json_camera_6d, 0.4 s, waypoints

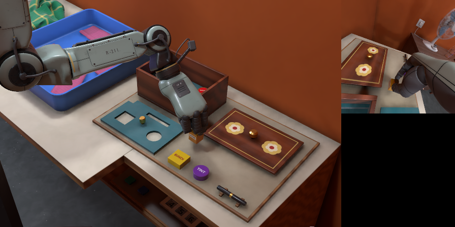R 69 38 1229, 15 71 69, 48 56 -68, 5, tips 20 38 148, 22 70 150, 8 53 85, -13 48 75. Camera 891, 0 -77 -64
{"arm": {"position": [0.069, 0.038, 1.229], "rotation": [0.865, -0.434, 0.250, 0.477, 0.560, -0.678], "gripper": 0.005, "thumb": [0.020, 0.038, 0.148], "index": [0.022, 0.070, 0.150], "middle": [0.008, 0.053, 0.085], "ring": [-0.013, 0.048, 0.075]}}

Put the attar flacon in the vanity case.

{"arm": {"position": [0.069, 0.027, 1.220], "rotation": [0.866, -0.433, 0.251, 0.476, 0.560, -0.678], "gripper": 0.000, "thumb": [0.020, 0.049, 0.146], "index": [0.023, 0.060, 0.147], "middle": [0.008, 0.053, 0.079], "ring": [-0.013, 0.049, 0.070]}}
